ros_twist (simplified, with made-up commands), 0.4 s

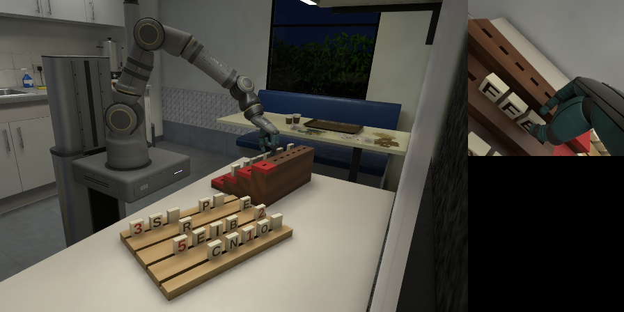R 467 216 984, 1 1 -100, 99 -16 1, 10, tips 13 23 104, 12 55 106, 5 37 60. Base. Camera 842 -627 1274, -48 81 -32, 85 52 4

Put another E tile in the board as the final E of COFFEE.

twist: {linear: {x: 0.009, y: -0.127, z: 0.057}, angular: {x: -0.24, y: 0.05, z: -0.09}}
gripper: {position: 0.011}
thumb: {thumb_x: 0.000, thumb_y: 0.000, thumb_z: 0.000}
index: {index_x: 0.000, index_y: 0.000, index_z: 0.000}
middle: {middle_x: 0.000, middle_y: 0.000, middle_z: 0.005}
cmd_vel: {linear: {x: 0.000, y: 0.000}, angular: {z: 0.000}}
